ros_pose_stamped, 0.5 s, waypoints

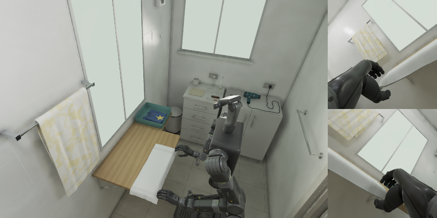R 339 -197 3, 83 4 -56, 56 3 83, 49, tips 15 15 124, 21 79 125, 4 79 125, -13 79 122, -28 82 110. L 316 240 4, 83 4 -56, -56 -3 -83, 49, tips 15 -15 124, 21 -79 125, 4 -79 125, -13 -79 122, -28 -82 110. Base. Camera 29 1005 1356, 29 -76 -58, -93 -38 3
right_pose: {position: {x: 0.3391, y: -0.1972, z: 0.0028}, orientation: {x: 0.609, y: 0.640, z: 0.339, w: 0.323}}
right_gripper: {position: 0.0494}
right_thumb: {thumb_x: 0.0149, thumb_y: 0.0147, thumb_z: 0.1242}
right_index: {index_x: 0.0213, index_y: 0.0789, index_z: 0.1252}
right_middle: {middle_x: 0.0039, middle_y: 0.0794, middle_z: 0.1255}
right_ring: {ring_x: -0.0128, ring_y: 0.0794, ring_z: 0.1218}
right_little: {little_x: -0.0277, little_y: 0.0819, little_z: 0.1095}
left_pose: {position: {x: 0.3164, y: 0.2403, z: 0.0038}, orientation: {x: -0.640, y: 0.609, z: -0.325, w: 0.339}}
left_gripper: {position: 0.0494}
left_thumb: {thumb_x: 0.0149, thumb_y: -0.0147, thumb_z: 0.1244}
left_index: {index_x: 0.0211, index_y: -0.0791, index_z: 0.1252}
left_middle: {middle_x: 0.0037, middle_y: -0.0791, middle_z: 0.1254}
left_ring: {ring_x: -0.0125, ring_y: -0.0794, ring_z: 0.1219}
left_little: {little_x: -0.0279, little_y: -0.0817, little_z: 0.1095}
base: {forward: 0.0000, left: 0.0000, turn_left: 0.000}

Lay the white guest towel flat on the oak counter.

right_pose: {position: {x: 0.3429, y: -0.1963, z: -0.0020}, orientation: {x: 0.611, y: 0.636, z: 0.340, w: 0.326}}
right_gripper: {position: 0.0552}
right_thumb: {thumb_x: 0.0149, thumb_y: 0.0117, thumb_z: 0.1242}
right_index: {index_x: 0.0213, index_y: 0.0820, index_z: 0.1252}
right_middle: {middle_x: 0.0038, middle_y: 0.0824, middle_z: 0.1255}
right_ring: {ring_x: -0.0128, ring_y: 0.0824, ring_z: 0.1218}
right_little: {little_x: -0.0277, little_y: 0.0849, little_z: 0.1095}
left_pose: {position: {x: 0.3221, y: 0.2409, z: -0.0006}, orientation: {x: -0.637, y: 0.612, z: -0.326, w: 0.338}}
left_gripper: {position: 0.0551}
left_thumb: {thumb_x: 0.0149, thumb_y: -0.0117, thumb_z: 0.1244}
left_index: {index_x: 0.0211, index_y: -0.0821, index_z: 0.1252}
left_middle: {middle_x: 0.0037, middle_y: -0.0821, middle_z: 0.1254}
left_ring: {ring_x: -0.0125, ring_y: -0.0824, ring_z: 0.1219}
left_little: {little_x: -0.0279, little_y: -0.0847, little_z: 0.1095}
base: {forward: 0.0000, left: 0.0001, turn_left: 0.000}
